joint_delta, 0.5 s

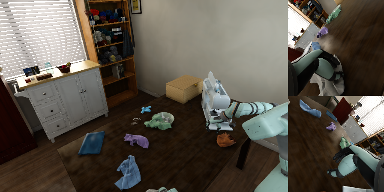R joints 94 70 -46 126 103 -98 83, 530 -120 162, 0 0 -100, 91 42 0, 30, tips 13 18 105, 18 60 105, 3 60 105. L joints 42 122 -46 142 52 -32 80, 440 334 17, 0 0 -100, -98 20 0, 22, tips 12 -22 104, 18 -56 106, 3 -56 105. Torso joints 78. Base. Camera 84 600 845, 77 -44 -47, -54 -84 -8

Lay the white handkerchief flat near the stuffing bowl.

R500500500500500500500501t500500500i500501500m500500500 L499495499498496498501501t500500501i500500500m500500500 B500500500
